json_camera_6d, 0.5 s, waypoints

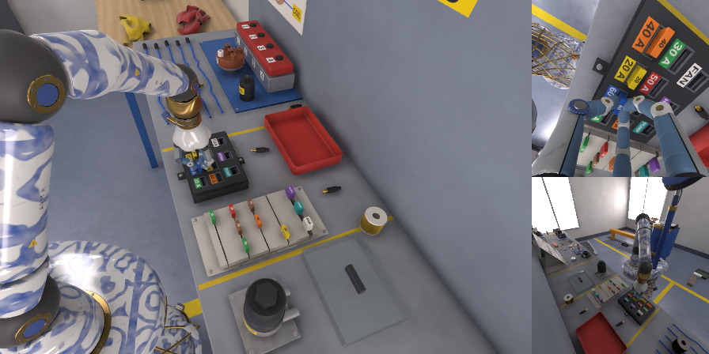R -180 -35 818, -2 62 78, 93 -27 24, 3, tips 0 -9 144, 5 9 142, -4 9 142. Camera 677, 5 -63 -77
{"arm": {"position": [-0.180, -0.035, 0.818], "rotation": [-0.365, -0.732, 0.575, 0.931, -0.274, 0.242], "gripper": 0.003, "thumb": [0.000, -0.009, 0.144], "index": [0.005, 0.009, 0.142], "middle": [-0.004, 0.009, 0.142]}}

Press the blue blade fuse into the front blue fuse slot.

{"arm": {"position": [-0.179, -0.032, 0.821], "rotation": [-0.373, -0.727, 0.576, 0.928, -0.277, 0.251], "gripper": 0.053, "thumb": [0.000, 0.029, 0.110], "index": [-0.031, -0.018, 0.095], "middle": [0.032, -0.019, 0.092]}}
